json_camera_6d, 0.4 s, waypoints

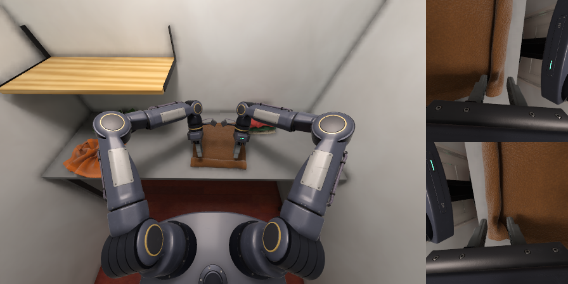R 114 59 719, -16 91 39, 4 -39 92, 36. L -65 53 723, 12 92 38, -4 39 -92, 36. Base. Head 0 52. Camera 1468, 0 -61 -79
{"right": {"position": [0.114, 0.059, 0.719], "rotation": [-0.987, -0.159, -0.026, 0.039, -0.391, 0.920], "gripper": 0.036}, "left": {"position": [-0.065, 0.053, 0.723], "rotation": [0.992, -0.092, -0.085, -0.042, 0.389, -0.920], "gripper": 0.036}, "base": [0.000, 0.000, 0.000], "head": [0.000, 0.908]}

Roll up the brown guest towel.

{"right": {"position": [0.114, 0.059, 0.711], "rotation": [-0.987, -0.149, -0.053, 0.040, -0.560, 0.827], "gripper": 0.042}, "left": {"position": [-0.065, 0.054, 0.715], "rotation": [0.991, -0.078, -0.110, -0.048, 0.559, -0.828], "gripper": 0.042}, "base": [0.000, -0.001, 0.000], "head": [0.002, 0.906]}
